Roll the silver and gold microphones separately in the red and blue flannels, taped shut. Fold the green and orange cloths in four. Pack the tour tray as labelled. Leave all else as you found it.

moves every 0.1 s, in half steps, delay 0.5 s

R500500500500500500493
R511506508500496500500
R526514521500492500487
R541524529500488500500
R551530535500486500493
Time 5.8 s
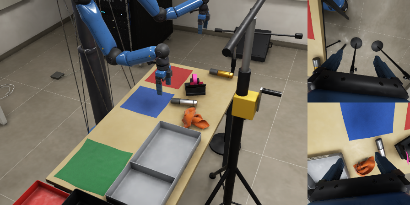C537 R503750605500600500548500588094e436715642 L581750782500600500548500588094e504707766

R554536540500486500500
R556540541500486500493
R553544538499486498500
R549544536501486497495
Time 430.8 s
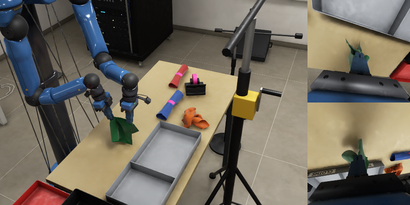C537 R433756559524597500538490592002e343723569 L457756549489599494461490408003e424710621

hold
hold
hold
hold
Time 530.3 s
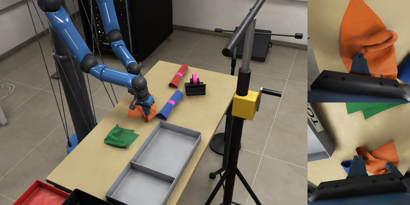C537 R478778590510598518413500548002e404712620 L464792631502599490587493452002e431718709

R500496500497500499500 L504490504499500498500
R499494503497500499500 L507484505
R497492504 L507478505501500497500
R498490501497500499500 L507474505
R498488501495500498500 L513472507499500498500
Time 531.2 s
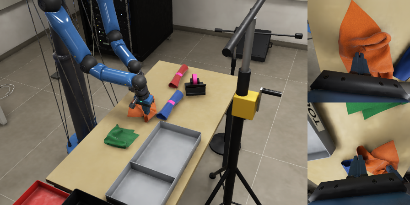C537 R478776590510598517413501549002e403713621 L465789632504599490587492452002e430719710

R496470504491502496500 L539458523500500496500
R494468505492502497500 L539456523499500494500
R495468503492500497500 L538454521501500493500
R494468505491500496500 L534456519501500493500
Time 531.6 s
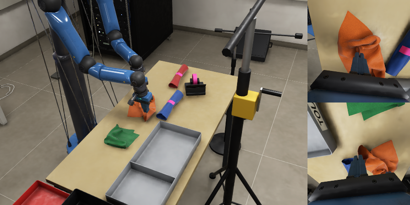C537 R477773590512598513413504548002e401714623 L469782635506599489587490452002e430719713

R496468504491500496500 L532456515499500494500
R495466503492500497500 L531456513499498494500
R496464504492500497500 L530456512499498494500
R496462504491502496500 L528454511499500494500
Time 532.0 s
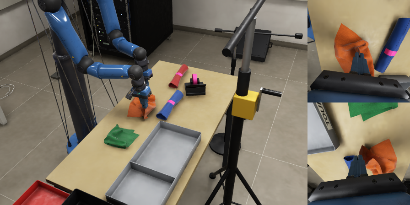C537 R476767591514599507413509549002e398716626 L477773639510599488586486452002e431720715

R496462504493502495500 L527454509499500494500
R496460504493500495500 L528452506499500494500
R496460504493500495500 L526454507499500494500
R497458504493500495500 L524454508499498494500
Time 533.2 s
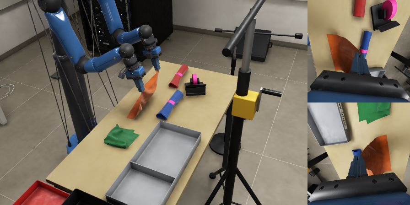C537 R473742594525596489416527547002e393719631 L496742646524596486584472453002e437718713

R498462501496500496500 L509462500496500493500
R498466501497500495500 L506464499497500495500
R498470501497500495500 L506468499497500495500
R498476501498500496500 L504476500497500495500
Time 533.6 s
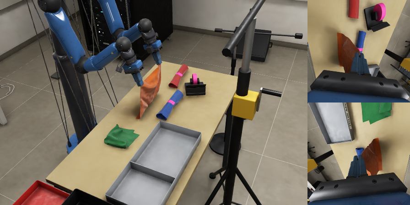C537 R473732594530594484418534546002e393719631 L499732647529594484582466454002e439717711

R500484500498500496500 L502484499
R500490500 L500492500
L500496500
hold
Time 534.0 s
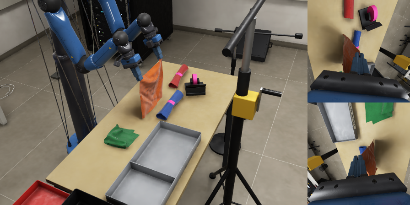C537 R472724594534592481419539545002e394718631 L501724647534592481581461455002e441716709

hold
hold
hold
hold
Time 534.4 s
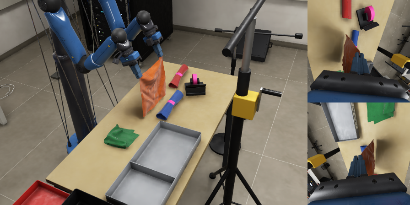C537 R472721594536591480420541544002e395718631 L501721647535592480580460455002e441716708

hold
hold
hold
hold
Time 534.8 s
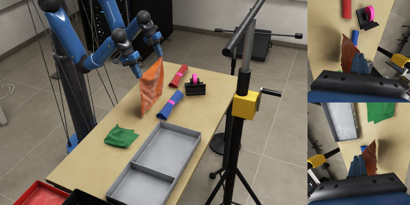C537 R472721594536591480420541544002e395718631 L501721646535592480580460455002e441715708

hold
hold
hold
hold
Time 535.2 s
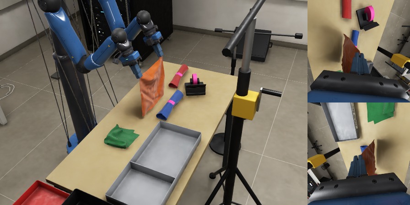C537 R472721594536591480420541544002e395718631 L501721646535591480580460455002e441715708

hold
hold
hold
hold
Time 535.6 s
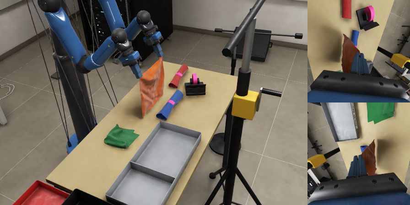C537 R472721594536591480420541544002e395718631 L501721646535591480580460455002e441715708

hold
hold
hold
hold
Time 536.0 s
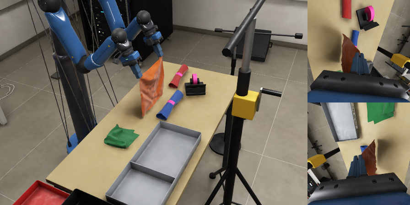C537 R472721594536591480420541544002e395718631 L501721646535591480580460455002e441715708

R498504501 L500504504
R496510502 L499510507
R493514504 L498514510
R491516504501500502500 L496516513
R489518505 L491518513501500502500
R486520507501500502500 L490518512
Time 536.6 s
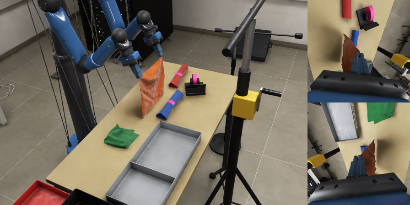C537 R472721594536591480420541544002e395718631 L501721646535591480580460455002e441715708

R482520509501500502500 L486520512501500502500
R480520510502500504500 L479522513502500504500
R473522513503500505500 L474522515503500505500
R469522518503500505500 L469524518503500505500
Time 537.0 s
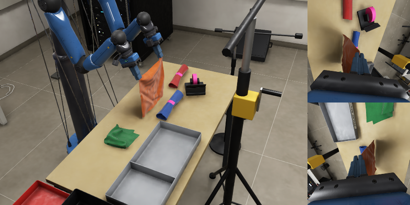C537 R471723595535591481420540544002e393719632 L501723648535592480580460455002e440717711

R463524521503500505500 L463526521503500505500
R462526522503500505500 L462526522503500505500
R462526522503500505500 L462526522503500505500
R462526519503500505500 L463524521503500505500
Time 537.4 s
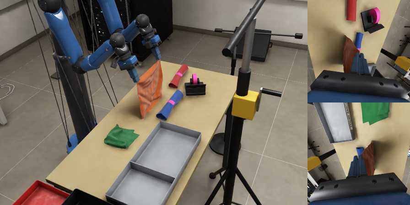C537 R468728597534592481419538545002e388721634 L499728651534592481581461455002e437719714

R464526518503500505500 L467526519504500504500
R469526518503500505500 L469526518504500504500
R469528518503500505500 L469526518503500505500
R468528516503502505500 L469526518503500505500
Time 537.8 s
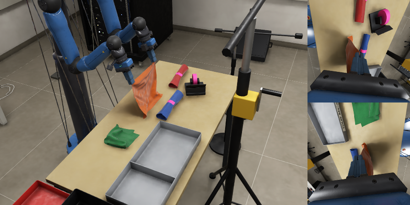C537 R460734601529594484418534546002e381722637 L490734656529594483582466454002e432721720

R467526519503500505500 L467528519503500505500
R469526518503500505500 L467528519503500505500
R468526516502500504500 L469528518503500505500
R468528516502500504500 L469526518503500505500
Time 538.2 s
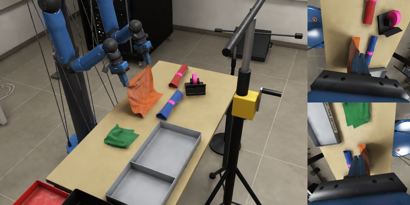C537 R452740605526596486416529546002e373724641 L483740660526596486583471453002e427723725

R469528518503500505500 L469526518503500505500
R471526517503500505500 L470526515503500505500
R469526518503500505500 L471526517503500505500
R467528519504500504500 L469526518503500505500
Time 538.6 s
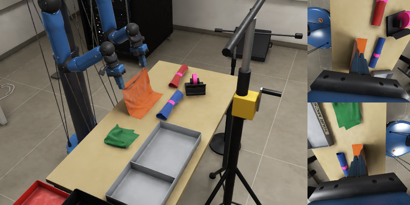C537 R445746609522597488415525547002e366724644 L475746664522597488585475453002e422724731

R467528519504500504500 L465528520503500505500
R464528518504500507500 L465530520503500505500
R465528520504500507500 L465528520503500505500
R467528519503500505500 L467528519504500507500
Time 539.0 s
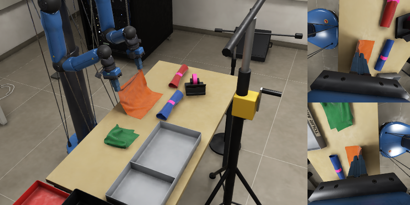C537 R438753613519598489415521547002e358723647 L469752668518598490585479453002e419724737

R470526515503500505500 L471526517503500505500
R473522513503500505500 L474522515503500505500
R480516510502500504500 L479516511
R486512507502500504500 L486512507502500504500
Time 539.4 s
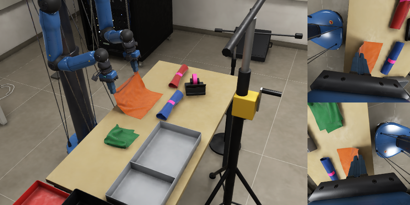C537 R430759617514599492414516548002e350722650 L461759672514599492586483452002e415724743

R491506504 L493508504
hold
R500500500
hold
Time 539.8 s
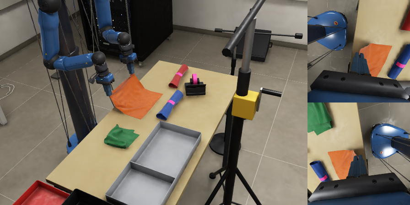C537 R424764621511599494413512548002e344721652 L455764675511599494587487452002e412723749

R502498499
R509496496501500502500 L509496496503500501500
R520494490503500505500 L520492490504500504500
R530494485504500507500 L530492485504500507500
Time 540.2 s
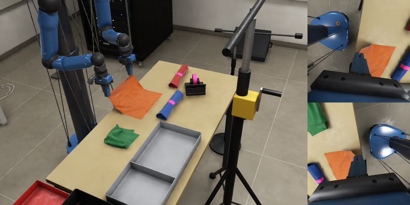C537 R422766622509599495413510548002e343720653 L452766677509599495587490452002e412723750

R536492482504500509500 L537494484504500509500
R538494481504500509500 L540494482504502509500
R539494480504500509500 L541494479506502508500
R538494481504502509500 L539494480506500508500
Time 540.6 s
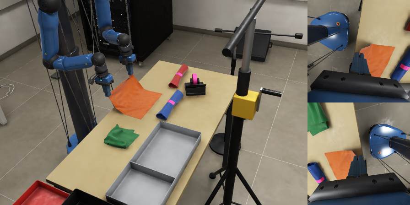C537 R423766621508600496413509548002e344721652 L454766676508600496587491452002e412723749

R536496482504502509500 L536496482504500509500
R534500483504500507500 L534500483504500507500
R532504484504500507500 L535504485505500506500
R532508484505500506500 L533508486505500506500
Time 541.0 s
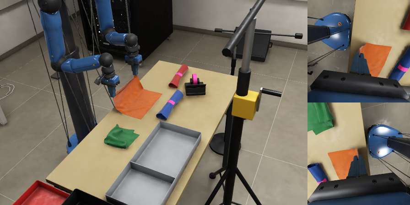C537 R430765618502600499413503549002e356723648 L461765673502600498587497451002e417724739

R532510484505500506500 L532510484504500507500
R532514484504500507500 L530514485504500507500
R530516485504500507500 L531516487504500507500
R529516486503500505500 L529516486503500505500
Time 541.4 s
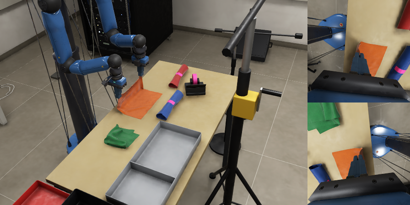C537 R439764613495600502413495549002e369724643 L470764668495600503587506451002e425723729

R527516487503500505500 L529516486503500505500
R525518487503500505500 L528518488503500505500
R524520486503502505500 L526520489502500504500
R522524487502502504500 L525524487502502504500
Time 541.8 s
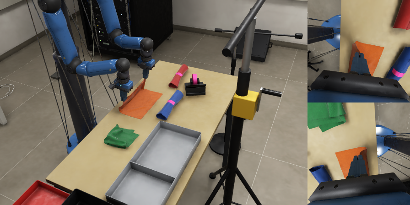C537 R446767610490599506414488549002e379723638 L477767665489599506586512451002e432721722

R523524488502500504500 L523524488504502503500
R521526489502500504500 L521526489504500503500
R520526490502500504500 L521526489502500504500
R518526491502500504500 L520526490502500504500
